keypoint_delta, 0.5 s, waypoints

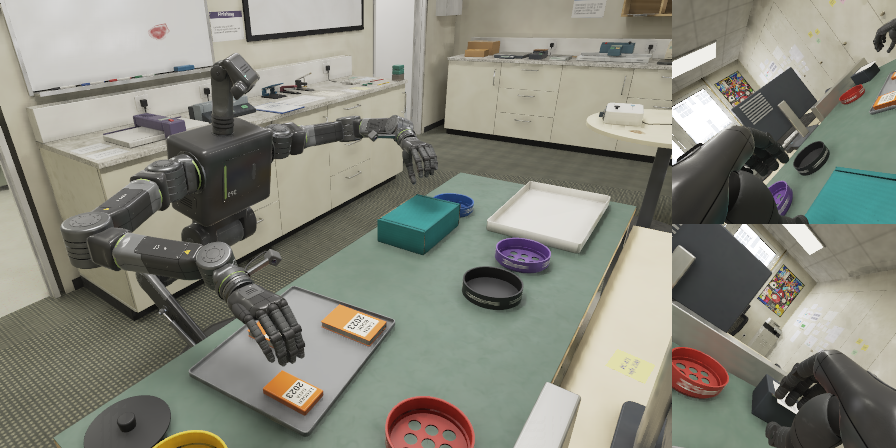R -93 516 587, 41 77 -49, 49 -64 -59, 26, tips 15 27 124, 21 67 125, 4 67 125, -13 68 122, -28 70 109. L 228 471 1287, 14 82 -55, -20 57 80, 60, tips 15 -10 124, 21 -84 125, 4 -84 125, -13 -85 121, -28 -86 109. Base. Camera 654, -1 43 90, 100 3 0

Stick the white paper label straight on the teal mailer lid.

R499501499498502502502496497t500500500i500500500m500501500r500500500l500500500 L499499499499503503500498496t500500500i500500500m500500500r500500500l500500500 B528377521
